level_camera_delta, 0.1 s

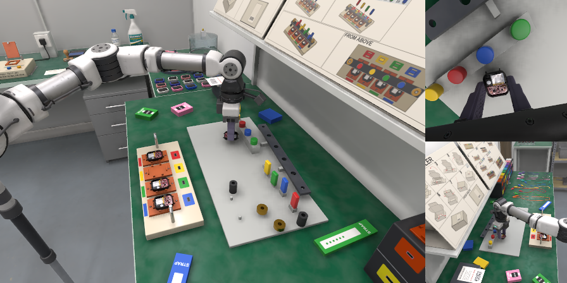R 52 468 680, 1 100 1, -12 2 -99, 37. Base. Camera 506, -1 59 80, 100 2 0

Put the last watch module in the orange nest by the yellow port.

R487489492501516497496
